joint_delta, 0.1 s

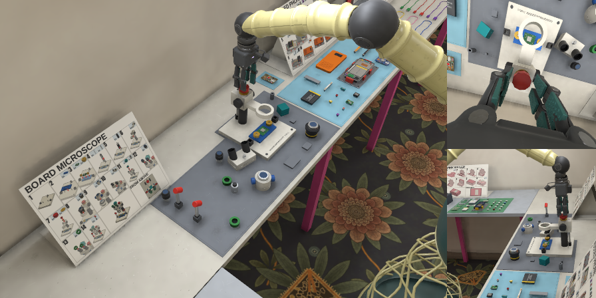R joints 127 -5 -38 79 37 -62 168, 848 -465 221, 0 0 -100, 49 87 0, 44. Torso joints 577. Camera 677 793 1204, 13 -67 -73, -98 -20 0

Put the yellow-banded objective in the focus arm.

R544505522554469525379500
